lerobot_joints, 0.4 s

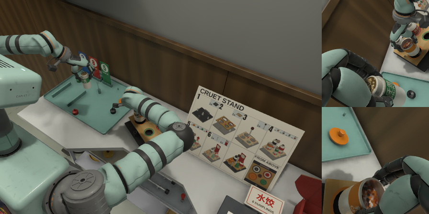R joints 86 38 -82 96 70 -69 81, 543 -7 908, 0 -3 -100, 91 42 -1, 45, tips 13 9 105, 18 66 105, 3 67 105. L joints 77 81 -48 128 108 -80 57, 439 177 1092, 0 0 -100, -82 58 0, 28, tips 13 -18 104, 17 -58 105, 3 -59 105. Torso joints 247. Base. Camera -38 -514 1765, 56 37 -74, 56 -83 0
{"right_j1.pos": 85.6, "right_j2.pos": 38.1, "right_j3.pos": -82.1, "right_j4.pos": 95.6, "right_j5.pos": 69.9, "right_j6.pos": -69.2, "right_j7.pos": 81.4, "right_grip.pos": 56, "right_thumb_x.pos": 12.5, "right_thumb_y.pos": 9.0, "right_thumb_z.pos": 104.5, "right_index_x.pos": 17.8, "right_index_y.pos": 66.5, "right_index_z.pos": 105.1, "right_middle_x.pos": 2.9, "right_middle_y.pos": 66.8, "right_middle_z.pos": 105.4, "left_j1.pos": 77.2, "left_j2.pos": 81.1, "left_j3.pos": -47.9, "left_j4.pos": 127.7, "left_j5.pos": 108.3, "left_j6.pos": -79.6, "left_j7.pos": 56.5, "left_grip.pos": 34, "left_thumb_x.pos": 12.6, "left_thumb_y.pos": -18.4, "left_thumb_z.pos": 104.1, "left_index_x.pos": 17.1, "left_index_y.pos": -58.4, "left_index_z.pos": 105.4, "left_middle_x.pos": 3.2, "left_middle_y.pos": -59.1, "left_middle_z.pos": 105.1, "t1.pos": 246.9, "forward.pos": 0.0, "left.pos": 0.0, "turn_left.pos": 0.0}

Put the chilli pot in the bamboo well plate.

{"right_j1.pos": 84.6, "right_j2.pos": 37.7, "right_j3.pos": -83.1, "right_j4.pos": 95.1, "right_j5.pos": 67.4, "right_j6.pos": -67.5, "right_j7.pos": 81.9, "right_grip.pos": 37, "right_thumb_x.pos": 13.9, "right_thumb_y.pos": 30.8, "right_thumb_z.pos": 100.6, "right_index_x.pos": 17.2, "right_index_y.pos": 54.5, "right_index_z.pos": 103.2, "right_middle_x.pos": 3.3, "right_middle_y.pos": 59.2, "right_middle_z.pos": 103.7, "left_j1.pos": 77.1, "left_j2.pos": 81.1, "left_j3.pos": -47.9, "left_j4.pos": 127.7, "left_j5.pos": 108.2, "left_j6.pos": -79.6, "left_j7.pos": 56.5, "left_grip.pos": 16, "left_thumb_x.pos": 13.1, "left_thumb_y.pos": -30.1, "left_thumb_z.pos": 101.4, "left_index_x.pos": 17.4, "left_index_y.pos": -51.1, "left_index_z.pos": 103.1, "left_middle_x.pos": 3.6, "left_middle_y.pos": -55.4, "left_middle_z.pos": 103.8, "t1.pos": 247.3, "forward.pos": 0.0, "left.pos": -0.1, "turn_left.pos": 0.0}
